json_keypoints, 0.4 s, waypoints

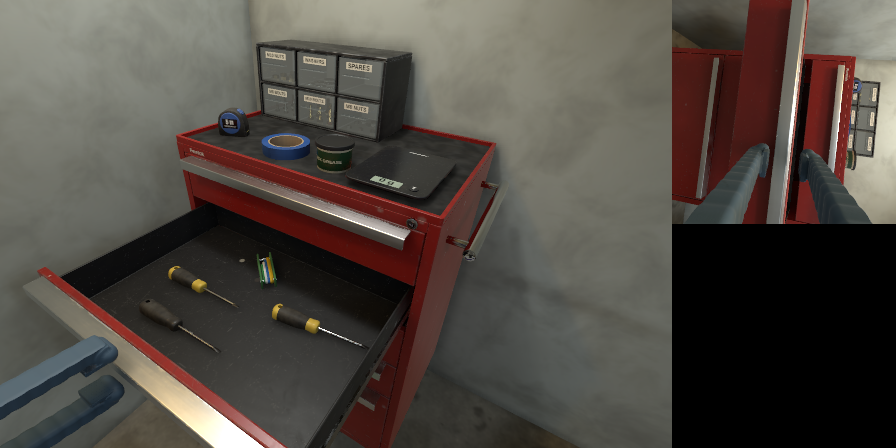R 539 26 107, 70 -70 -17, 12 -12 99, 50. Camera 173 -222 571, 81 -21 -54, -23 -97 4
{"arm": {"points": [455.7, 109.4, 127.8, 535.3, 30.3, 72.7, 543.6, 21.5, 142.1]}}

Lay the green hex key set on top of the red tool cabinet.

{"arm": {"points": [454.1, 113.9, 208.8, 526.7, 44.8, 134.0, 538.8, 22.4, 199.6]}}
